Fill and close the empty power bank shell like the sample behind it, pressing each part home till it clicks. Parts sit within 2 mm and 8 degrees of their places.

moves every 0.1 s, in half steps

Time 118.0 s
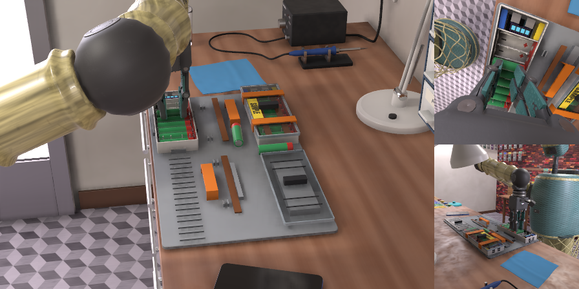C531 R476667566501600500599499513026e473592447

R500530500
R500530500e507518506
R500532500
hold
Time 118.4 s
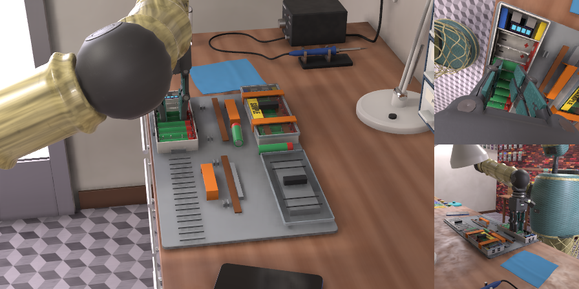C531 R476668566500600501599500513026e473593447

hold
R500522500
R500510500
R500494500
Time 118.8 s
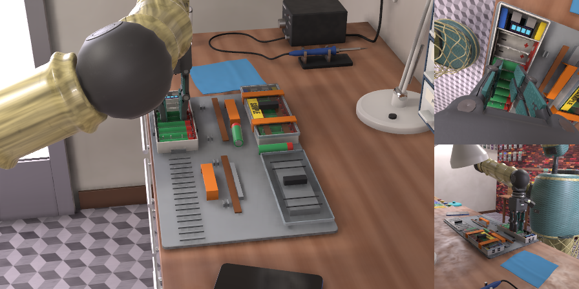C531 R476668566500600500599500513026e473593447

R502478498e496490501
R514468491498500500500e497490493
R531472478498500500540e497492483
R556484465496500499540e502500472
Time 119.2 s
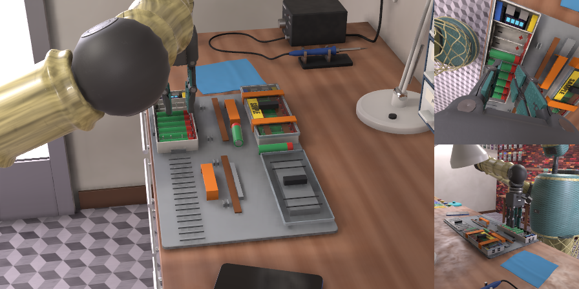C531 R480662563500600499599500514038e472591445

R575494452496500499540e505508466
R585498446496500499524e506510462
R585500444496498499500e503510464
R587500444494498499500e502512468
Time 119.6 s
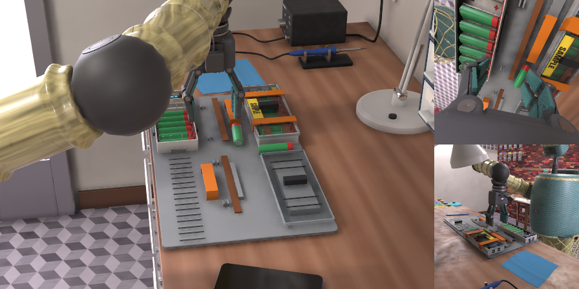C531 R498662551501600496599500514073e473593437

R587500444e504512472
R587500444495500497500e503512474
R585500446495500497500e504512478
R578504451e504512482
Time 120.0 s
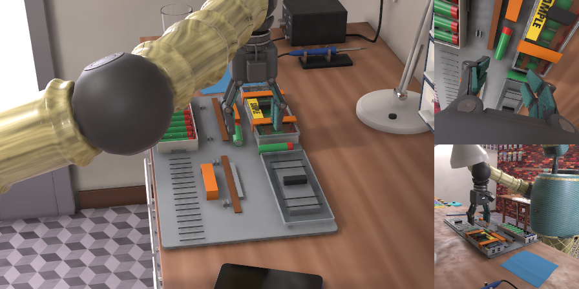C531 R517662539501600493599500514073e474596431

R568508459496500499500e503510486
R545512470e503510495
R523512486e503508496
R509510496
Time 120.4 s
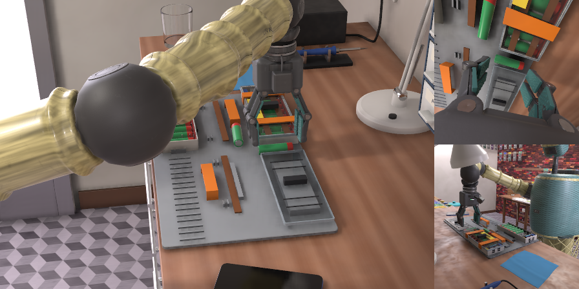C531 R526664534501600491599500514073e475599429

hold
hold
hold
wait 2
R498512500
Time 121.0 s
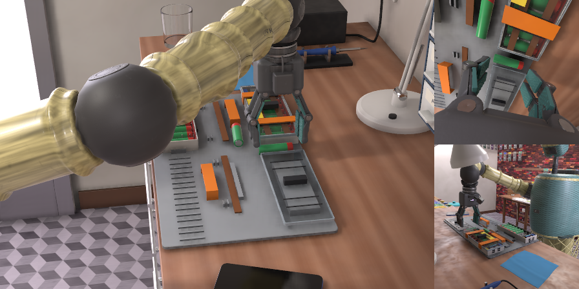C531 R526665534502600491599500514073e475599429

R498522500498500500500
R498524500
R500516502
R500508500
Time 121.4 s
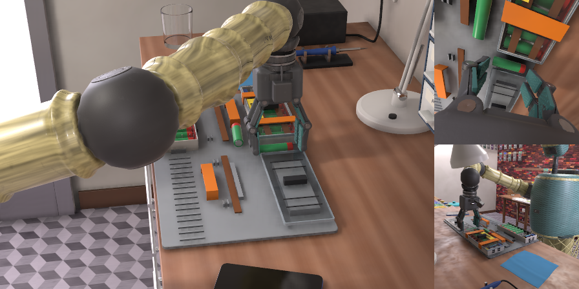C531 R526669534502600490599500514073e476600430

hold
hold
R498500502500498500482
hold
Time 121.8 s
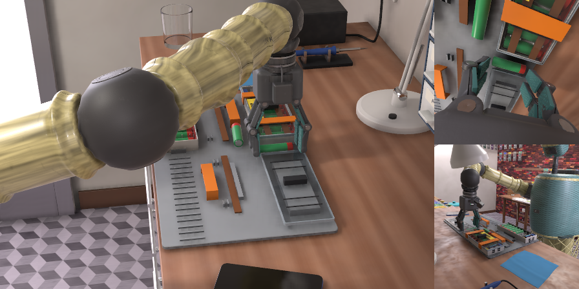C531 R526669533502600490599500515067e476600430

hold
R500500500
R500496500
R500474500e496494497
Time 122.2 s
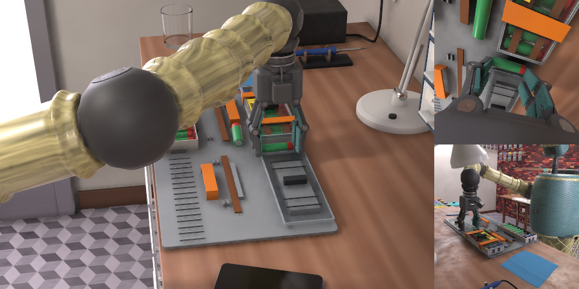C531 R526669533502600490599500515064e476600430

R498450502e492482498
R483446513502502498500e491476502
R464460527e492476509
R440478545503500496500e493478515
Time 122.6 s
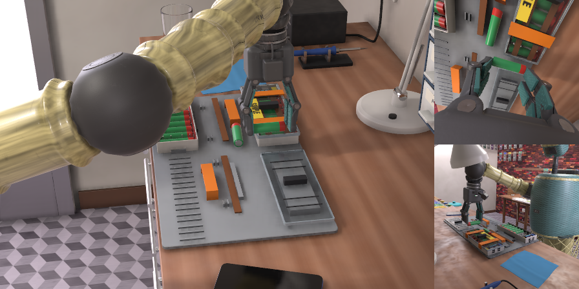C531 R520659537503600492599498514064e474596430

R421490557505500497500e494482519
R412498562505500497500e495486524
R414500562505500497500e494484527
R413500564507500497500e494484531
